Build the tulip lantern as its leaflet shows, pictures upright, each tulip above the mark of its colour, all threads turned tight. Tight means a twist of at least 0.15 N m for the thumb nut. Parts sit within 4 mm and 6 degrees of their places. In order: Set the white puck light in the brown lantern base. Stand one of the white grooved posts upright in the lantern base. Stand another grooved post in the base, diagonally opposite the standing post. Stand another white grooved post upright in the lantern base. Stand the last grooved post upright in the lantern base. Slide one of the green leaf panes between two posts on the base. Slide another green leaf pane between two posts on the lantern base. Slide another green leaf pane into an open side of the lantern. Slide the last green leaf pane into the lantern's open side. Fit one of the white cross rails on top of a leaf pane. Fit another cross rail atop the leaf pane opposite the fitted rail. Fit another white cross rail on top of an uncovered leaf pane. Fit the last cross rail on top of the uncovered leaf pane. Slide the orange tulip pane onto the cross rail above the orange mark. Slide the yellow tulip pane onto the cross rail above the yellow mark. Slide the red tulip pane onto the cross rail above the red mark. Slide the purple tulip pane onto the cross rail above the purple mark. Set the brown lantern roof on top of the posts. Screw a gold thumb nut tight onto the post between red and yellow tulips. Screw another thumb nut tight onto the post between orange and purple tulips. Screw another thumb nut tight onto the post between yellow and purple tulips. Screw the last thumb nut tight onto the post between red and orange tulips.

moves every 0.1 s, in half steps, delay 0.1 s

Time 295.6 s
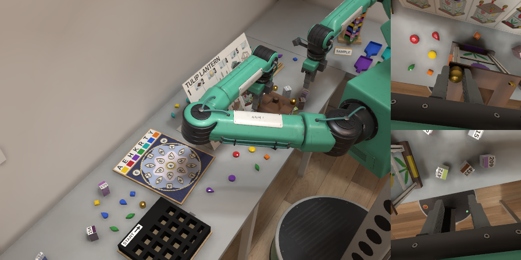C547 R611752551500600500560500580040e681679608 L557753520499600501572500569022e502701445

L502498499498614499500
L502498499499612498500
L502498499499612498500e500502500
L502498499500612500500
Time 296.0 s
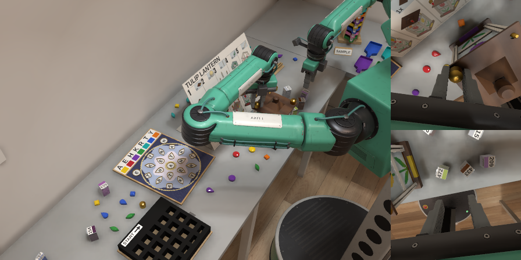C547 R611752551500600500560500580040e680679608 L557753520500600500600500491022e502701445

L504498499500614500500
L502498499499612498500
L502498499499612498500e499506502
L502498499500612500500
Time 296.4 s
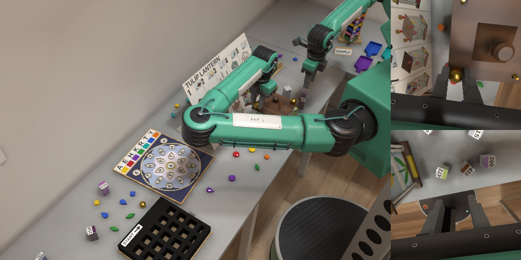C547 R611752551500600500560500580040e680679608 L557753520500600501559500419022e502703445

L504498499500614500500
L502498499498612499500e500504506
L502498499498612499500
L502498499498612499500
